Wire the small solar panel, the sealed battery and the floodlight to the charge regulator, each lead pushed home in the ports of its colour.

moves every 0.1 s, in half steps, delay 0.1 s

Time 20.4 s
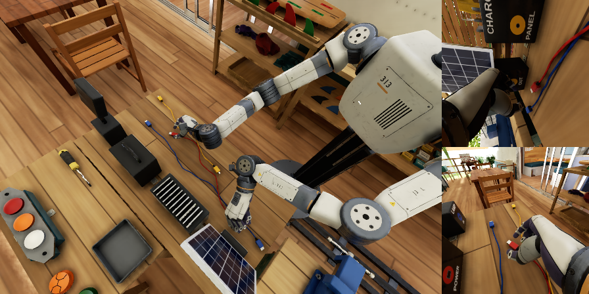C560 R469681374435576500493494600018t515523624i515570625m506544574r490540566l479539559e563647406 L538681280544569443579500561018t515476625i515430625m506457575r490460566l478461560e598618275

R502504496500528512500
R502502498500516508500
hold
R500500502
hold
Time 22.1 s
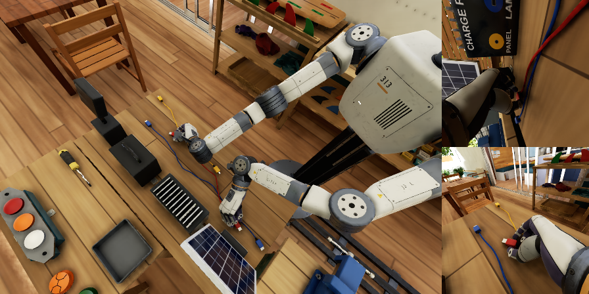C560 R469692377432571521523494597011t516529624i515565625m506544574r490540566l479539559e561635382 L533692285539569439584500554009t515469625i515434625m506457575r490460566l478461560e596623282

Rt498503500i500495500 Lt500495500i500505500
Rt499504500i501495500 Lt500497500i500503500
Rt498500500i500499500 Lt501492498i501508498m500500499r500500499l501500499
Rt499506498i501493497m500500499 Lt502484495i503515495m500500497r500500497l501500497
Rt500513496i502486495m500500497r500500497l500500498 Lt503479492i504521493
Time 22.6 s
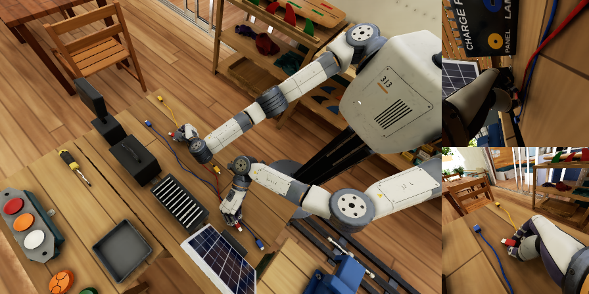C560 R469692376432571520523494597007t517530624i516560626m506544574r490540566l479539559e561634382 L533692285539569439584500553004t514466625i515438625m506456574r490460565l479461559e597624282

Rt500519494i503482493 Li503520493m500500497r500500497
Ri503484494m500500497r500500497l501500497 Lm500500497r500500497l501500497
Rt500519494i503484494m500500497r500500497 L498502500m500500497
Rt500518494m500500497l501501498 Lm500500497r500500497
Rm500500497r500500497l500500498 Lm500500497r500500497l500500498
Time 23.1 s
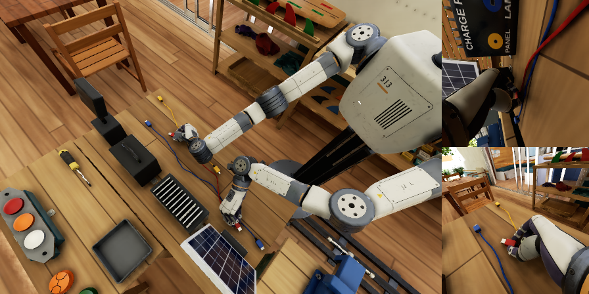C560 R469693376432571520523494597005t517531624i516559625m507544570r490540561l479540556e561634382 L533692285539569439584500553003t515465624i515438626m506456569r490460561l479461555e597624282

Rm500500497l500500498
R500500502m500500497r500501497l500500498 L498496502500502500500m500500497r500499497l500500498
R498488502502494500500 L492478508500508500500
R498472500502488500500t500514495i502487495m500500497r500501498l500501498 L487458517500516500500m500500497l500499498
R498464500500480500500t500510497i501490497m500500497r500501498l500501498 L477452529500526500500
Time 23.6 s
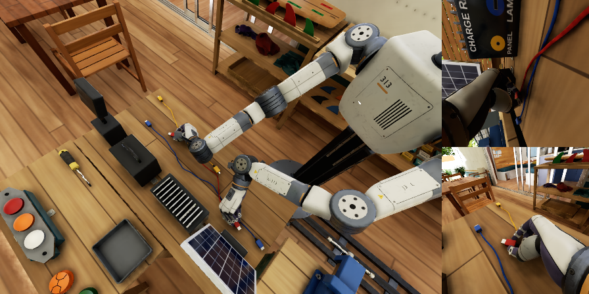C560 R468691377432571519521494598005t516532624i516559625m507544566r490541558l478540553e561636384 L532690285536569438586500550003t515465624i515438626m507456565r490460557l479461552e596623281

R498466496500472500500t500507498i500493498 L470458541500534500500m500499498r499499499e490462494
R496474494500468500500t501510497i501491497m500501498r500501499l500501499e505532570 L464468546500538500500e490468500
R492478488500468500500t501508498i501492498r500501499 L462474548500540500500m500499499r500498499l500499499e490476504
R489482486500468500500r500502499 L460482550500540500500e492484506
R487484483500468500500 L460484550500540500500e492484508
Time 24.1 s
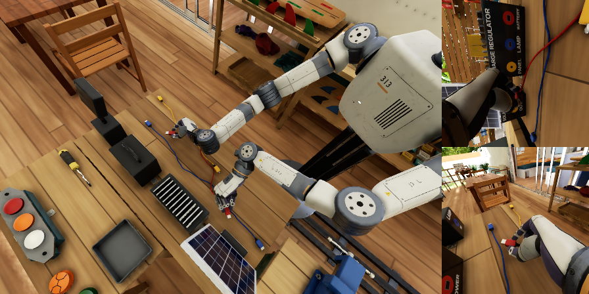C560 R467683374430571500494494600006t516532624i516560626m507545562r490542556l478542551e563647403 L522680297513569429598500518004t515465624i515438626m507455563r490458556l478459551e594614281

R487486483500468500500 L460486550502540500500e492486508
R485488483500468500500 L458486550502540500500e492484508
R485492481500468500500 L458488550500540500500
R483494481500470500500 L458488550500538500500
R483494481500470500500 L458490550500538500500
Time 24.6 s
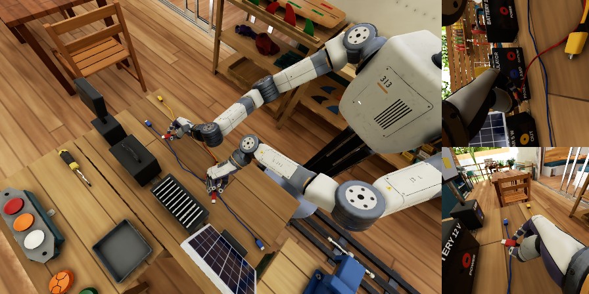C560 R464681369432571483469493595006t516531624i516560626m507545562r490543556l478542551e563648410 L511677308491569428599499487004t515465624i515438626m507455563r490457556l478459551e592611283

R483494481500468500500 L456490548502540502500
R483494479498468500500t502508498 L456490548502540502500
R483496481498468500500 L456490546502540500500e500508506
R483498481500468500500 L456490546500540500500e504524506
R481500481500468502500i501491497 L454494542500540500500e506534508
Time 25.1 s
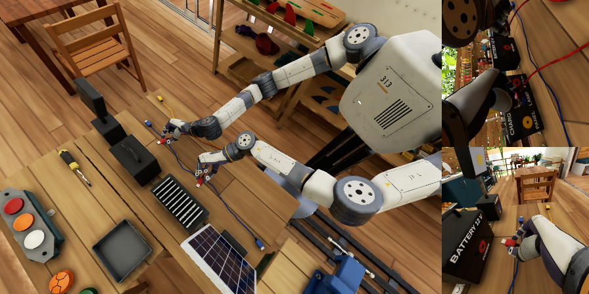C560 R459679363439571464444494583006t516531624i516560626m507545562r490543556l478542551e563647416 L499675321468570436589499454004t515465624i515438626m507455563r490457556l478459551e591611285

R481500479500468500500i501492497 L453496536500538500500e504530512
R479502481500470500500 L455498522500532500500e505522514
R481502485500480500500t501510497i501491497 L466500507502522502500e500516510
R485500485t501508498i501493498 L480500495e504514502
L492500490
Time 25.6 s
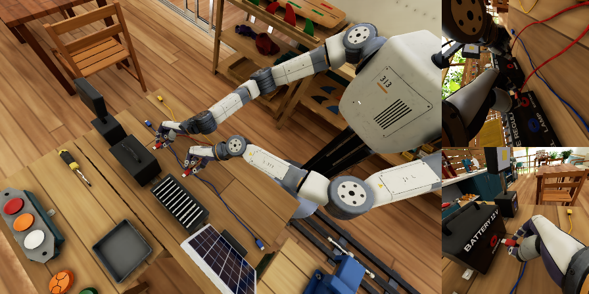C560 R455680357449571452427493568006t517531624i516560625m507545562r490543556l478542551e560644418 L488674327452570447573500432004t515465624i515438626m507455563r490457556l478459551e592617288

R498500494
R500502500500500500500
R500500502 L500500502
hold
hold
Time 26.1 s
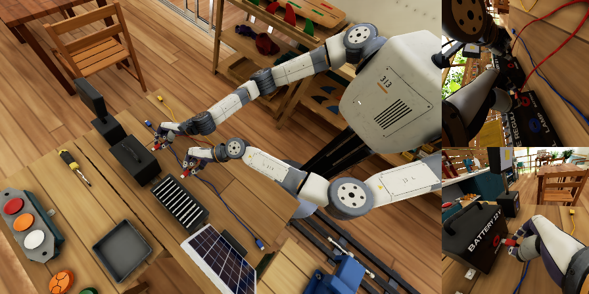C560 R454680357449571452427493568006t517531624i516560625m507545562r490543556l478542551e560644418 L487674326451570447573500432004t515465624i515438626m507455563r490457556l478459551e592618288

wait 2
R496504498502498498500 L500514500498500500500e502516508
R494508498502496494500 L498528498498500498500e507530514
R490508496502496494500 L498536496
R490506494504496494500 L496530492498500498500
R492502492 L494522490
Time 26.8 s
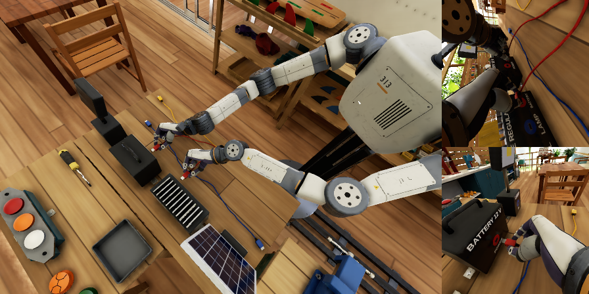C560 R453681356452573451425495566006t517531624i516560625m507545562r490543556l478542551e559642416 L487679326452570447574499432004t515465624i515438626m507455563r490457556l478459551e593623291

R494502490 L490514488
R492500490 L490506488
R490500490 L490502490
R490500490 L490500490
R492500488 L490500490
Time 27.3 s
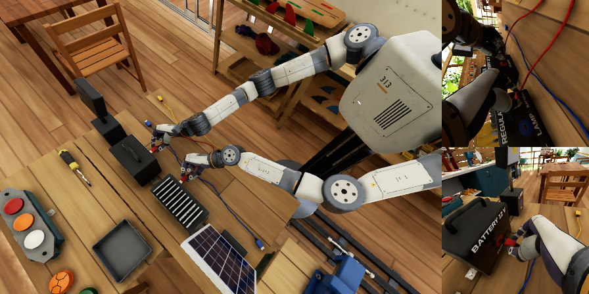C560 R451682354454574452425495565006t517531624i516560625m507545562r490543556l478542551e558641412 L484682323452570446573498432004t515465624i515438626m507455563r490457556l478459551e593623293

R494500488494500502500 L492500488496502504500
R494502490488502506500 L493504486490502506500
R496506490482502511500t502509498i502490497 L493508484482502511500
R496506490481502515500t502511497i502488496 L493510484479502515500
R498506492486500513500t502513496i502487495 L495508484484500513500
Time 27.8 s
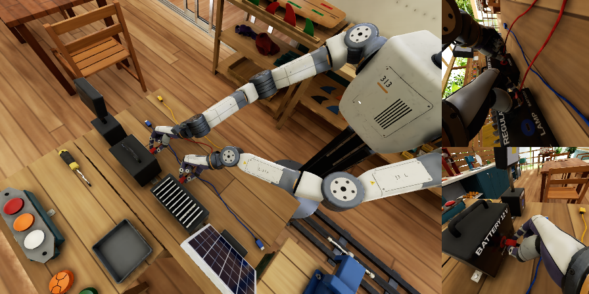C560 R450682352450569447425497566006t516531624i516560625m507545562r490543556l478542551e558642410 L483682322449564443572497431003t516465624i515438626m507455563r490457556l478459551e593624294

Rt502515496i502485495 Lt500481493r499499500
Rt503517495i503484494
Rt503517494i503483493
hold
L495502486
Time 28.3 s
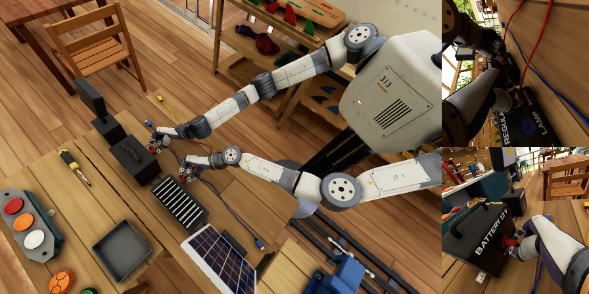C560 R450682352447563444426497567005t516532624i516560625m507545562r490543556l478542551e560644411 L483682321445558440572496431003t516465624i515438626m507455563r490457556l478459551e594626294

R498502494494502500500t504525490i505475489m500500501 L495502486492502500500t501473489i505528488l500500501
R496504492482508503500t504529487i506471486e504500496 L493504482480506501500t501469486i506532485
R496504490478510503500 L493506480476506503500t501468485e502506508
R493504486482506505500i506471486 L491506474480504505500i505532484e504512506
R491504482488502502500t503529487i506470485 L487508469488502502500e504510502
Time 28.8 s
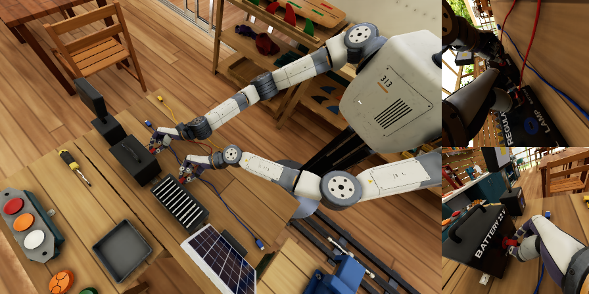C560 R449682351443556440429503570004t515533623i516559625m507545563r490543556l478542551e560644410 L483682321441550436569490428003t517464624i516438626m507455563r490457556l478459551e594627296

R489502478494502498500 L485506465494500498500
R487500475498502496500 L482506461496500494500
R487500471500502494500 L478504455498500494500t501468485i505532485l501500500
R487500469502502492500 L476504451500498492500
R485500467504500492500 L482508463502500492500
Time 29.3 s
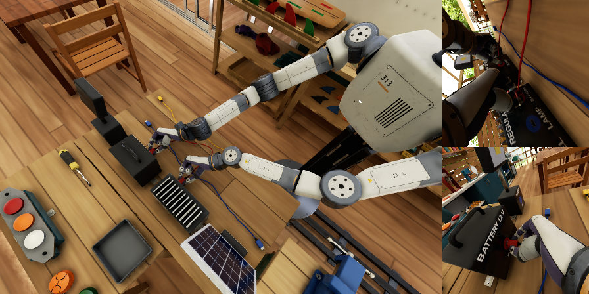C560 R448682350442556440432507573003t512534623i516560625m507545563r490543556l478542551e559643407 L481682318441550437567486427002t518463624i516437626m507455563r490457556l478459551e593625296

R487502469504500494500 L484508461500498492500
R489506470 L482510457500498494500
R487508469500500498500 L482512457
R485510467498498498500 L482514455
R487510475500496500500 L487516465500494500500
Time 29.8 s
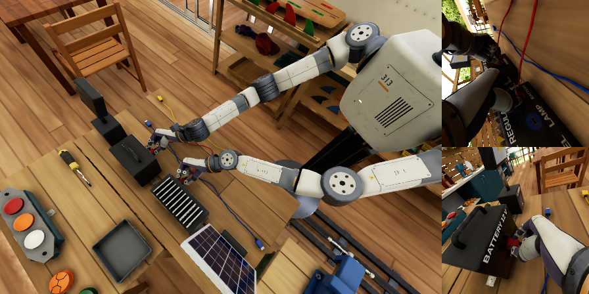C560 R448681349443559442433508574003t511535622i516561625m507545563r490543556l478542551e558640403 L480681318442553438565484425002t519462624i516436626m507455563r490457556l478459551e593624296

R494508488504492506500 L491514480504492504500
R498508494506490508500 L496510488504490506500
L496510488
L495508486
hold
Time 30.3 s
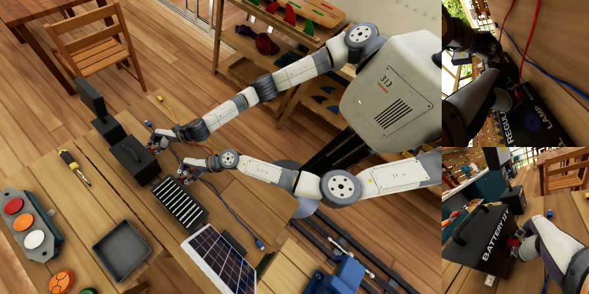C560 R448682349444559441430504571003t512534623i516561625m507545563r490543556l478542551e559642406 L481682318443553437568488428002t518462624i515436626m507455563r490457556l478459551e593626296

hold
L497508486t501477490i505527489r500500499
L498508488t500483494i503521493
Lt500488496i503516495
L498506490t500491497i502513496
L498506500502496502500t500492498i502511497
L500506512504494504500t500494498i502509497r500500501
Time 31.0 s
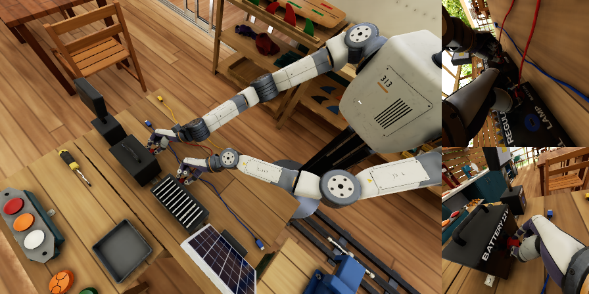C560 R448682349444558441430504571004t512534623i516560625m507545563r490543556l478542551e559642406 L481682318443553437568488428003t518463624i515436626m507455563r490457556l478459551e593626296

L507506518506494506500t500495498i501508498m500500502r500501501l500500501
L513504521506496506500t501495499i501506499m500501503r500501502l500501502
L515504523504498506500t501495499i500505499m500501504r500501503l501501503
L515504521504496506500m500501504r500501503
L515504519504496506500r500501503l501500502
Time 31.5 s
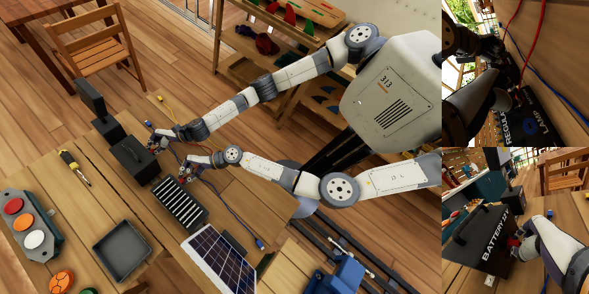C560 R448682349444559441430504571004t512534623i516560625m507545563r490543556l478542551e559642406 L483682322443552437572495431005t516466625i515437626m507456566r490458559l478460553e595628296

L513502516t500495499i500504499m500500503l500500502
L506502508502498502500t498498499r500501502
Lt498500500i500501500
Lt498498501i500503501m499500505r500501505l501501504
hold
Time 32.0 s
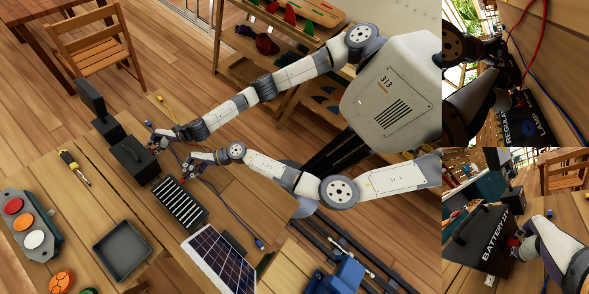C560 R448682349444559441430504571004t512534623i516560625m507545563r490543556l478542551e559642406 L486682325443552437573498432000t515461624i516441625m507456570r490459563l478460556e596631296

Lt500497500i501504500
R498504498500500500500 Lt501496500i501507500l500500501
Lt501499499
Lt500497499i500503499
Lt500495499i500504499m500500499r500500499l500500499
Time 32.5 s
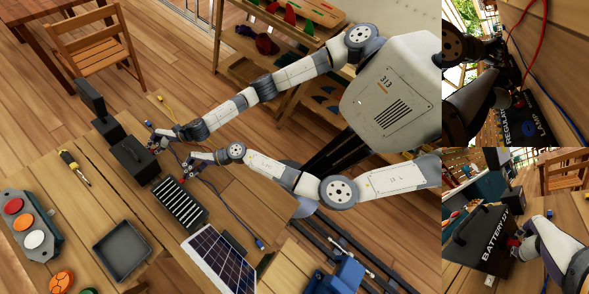C560 R448682349444558441430504571004t512534623i516560625m507545563r490543556l478542551e559642407 L486682325443552437573498432000t515461625i516446626m506456574r490460566l479461559e596631295

Lt500494499m500500498r500500498
L498502498l500500498
L498504496t501490497i502509497m501500498r500500497
L496508494t501489497m501500497r500500497l501500497
hold
L498508494500500500500m500500497r500499498l501499498
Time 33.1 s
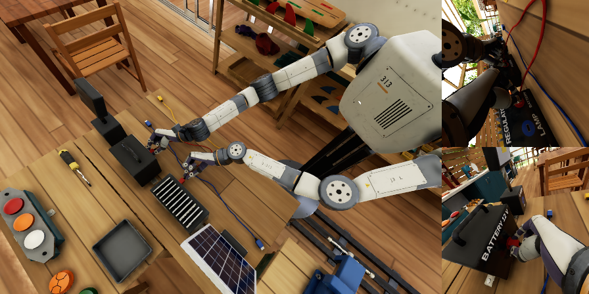C560 R448682349444558441430504571004t512534623i516560625m507545563r490543556l478542551e559642407 L486682325443552437573498432000t515460625i517445626m506456571r490460563l478461557e596631296

L496506492r500499498
L491506486m500500498l500499499
L489506482
L489506478
Rt505524491i505472488m500500499 L487506477
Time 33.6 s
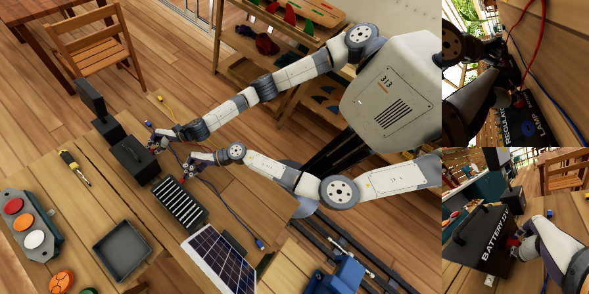C560 R448682349444558441430504571004t512534623i516560625m507545563r490543556l478542551e559642406 L486682325442552437573499432000t515459625i517445626m507456567r490459560l479460555e596631295

Rt504516495i503480493l500500499 L487506475
Rt504512497i502484495
Rt504515495i503481493
Rt505519494i504478492l501500500
Rt505523492i505475489
Rt505526490i505472487
R496504496t506530487i506468484 L487508471
L484508461
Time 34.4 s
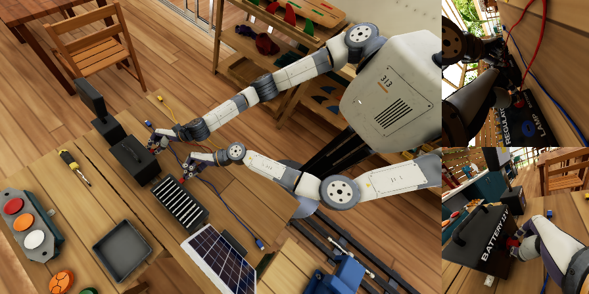C560 R448681349444558441430504571004t512534623i516560626m507545562r490543556l478542550e559642406 L485682325442552438573499431000t516459625i517445626m507456567r490459560l479460555e596631295

L484508453
Rt506528488i506469485 L482510447
Rt505525491i505473488 L484514455t499491497i501513496r500499499l500500499
Rt505523492i505475490 L482510455t499490496i502515495m500499499r500499498
Rt505526490i505471487 L482508457t499489496i502516495m500499498l500499498
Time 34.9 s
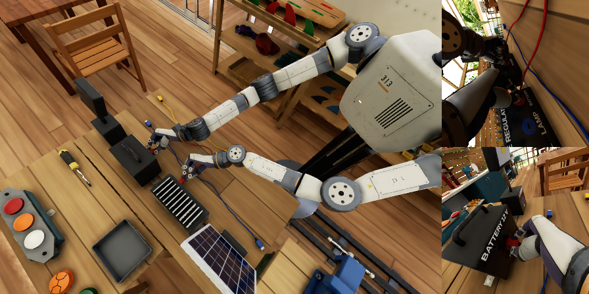C560 R448681349444558441430504571004t512534624i515560626m507545562r490543556l478542550e559642406 L485682323441552439572499431000t517457625i516442627m507456567r490459560l478460554e596630294

Rt506529488i506468485 L480510459t499488495i502517494m500500497r500499498
Rt506532486i507466483
Rt506529488i506469485 L484514457m500500498r500499498l500500499
Rt506531486i506466483 L486514455
hold
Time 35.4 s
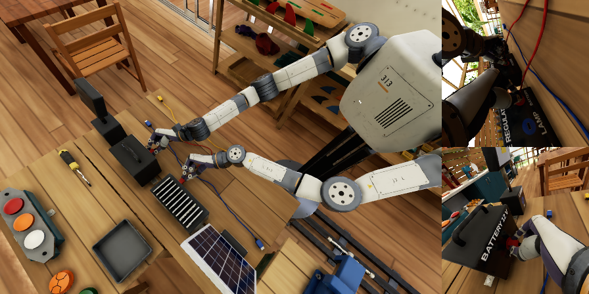C560 R448681350444558441430504571004t512534624i515560626m507545562r490543556l478542550e559642406 L485682323441553439572499430000t517458624i516443627m507456564r490457557l478459552e596630294

Rt506527489i506470486 L484512457
Rt505519494i504478492r499500499
Rt504517495i503480493
Rt504516495i502481493
Rt503520493i501477491
Rt505525491i505474489
